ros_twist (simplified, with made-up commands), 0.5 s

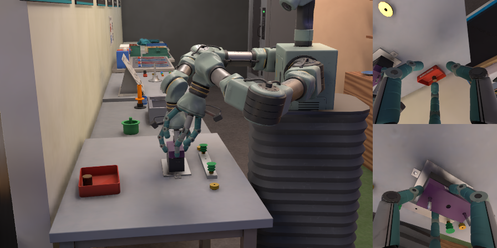R 478 132 81, -1 -2 -100, 20 -98 2, 60, tips 0 -35 146, 34 21 147, -33 21 147. L 447 344 190, 39 12 -91, -19 98 5, 54, tips 0 35 147, 30 -17 147, -30 -17 147. Base. Camera 311 1575 579, 9 -96 -27, -100 -9 -1

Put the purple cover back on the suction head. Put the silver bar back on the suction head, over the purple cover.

right_twist: {linear: {x: 0.000, y: 0.000, z: -0.003}, angular: {x: 0.00, y: 0.00, z: 0.00}}
right_gripper: {position: 0.083}
right_thumb: {thumb_x: 0.000, thumb_y: -0.029, thumb_z: 0.000}
right_index: {index_x: 0.026, index_y: 0.013, index_z: 0.001}
right_middle: {middle_x: -0.026, middle_y: 0.012, middle_z: 0.001}
left_twist: {linear: {x: 0.000, y: 0.000, z: 0.000}, angular: {x: 0.00, y: 0.00, z: 0.00}}
left_gripper: {position: 0.054}
left_thumb: {thumb_x: 0.000, thumb_y: 0.000, thumb_z: 0.000}
left_index: {index_x: 0.000, index_y: 0.000, index_z: 0.000}
left_middle: {middle_x: 0.000, middle_y: 0.000, middle_z: 0.000}
cmd_vel: {linear: {x: 0.000, y: 0.000}, angular: {z: 0.000}}
